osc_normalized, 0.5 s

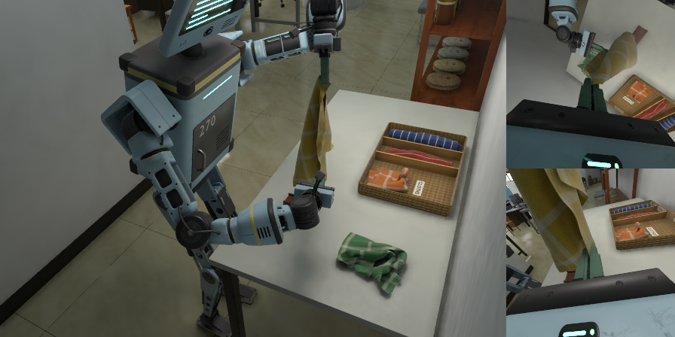R 476 -14 999, -13 97 -22, 99 13 0, 2. L 455 49 1312, 19 -38 -91, -20 89 -41, 2. Base. Camera 809 -987 1825, -41 69 -60, 88 46 -7

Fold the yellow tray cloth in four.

[-0.046, -0.319, 0.115, -0.215, -0.025, -0.015, 1.00, -0.024, -0.042, 0.008, -0.059, 0.141, 0.197, 1.00, 0.000, 0.000, 0.000]
